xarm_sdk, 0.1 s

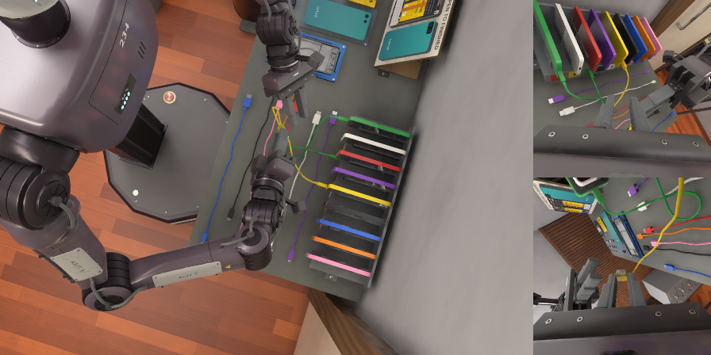R 385 43 164, -9 91 -41, -40 -41 -82, 16. L 409 94 188, 45 -62 -64, -48 -77 41, 23. Base. Camera 429 -171 1334, -4 10 -99, 95 31 0
right.set_servo_cartesian([385.4, 43.0, 163.7, -116.8, 23.3, -5.7])
right.set_gripper_position(123)
left.set_servo_cartesian([408.8, 94.5, 188.4, 147.0, -40.8, -9.2])
left.set_gripper_position(176)
base.move(0.0, 0.0, 0.0)

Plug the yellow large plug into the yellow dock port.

right.set_servo_cartesian([386.9, 43.0, 163.6, -116.6, 23.3, -5.8])
right.set_gripper_position(0)
left.set_servo_cartesian([383.8, 96.7, 182.5, 139.7, -35.9, -14.2])
base.move(0.1, 0.0, 0.0)
